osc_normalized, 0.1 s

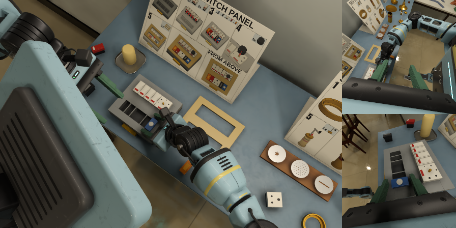R 476 1 63, 4 75 -66, 100 -4 1, 57. L 377 14 418, 6 -69 -72, -100 -8 0, 57. Base. Camera 247 -248 1082, 27 20 -94, 58 -82 -1

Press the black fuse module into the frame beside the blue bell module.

[0.000, 0.000, 0.000, 0.000, 0.000, 0.000, -0.03, 0.000, 0.000, 0.000, 0.000, 0.000, 0.000, -0.03, 0.000, 0.000, 0.000]
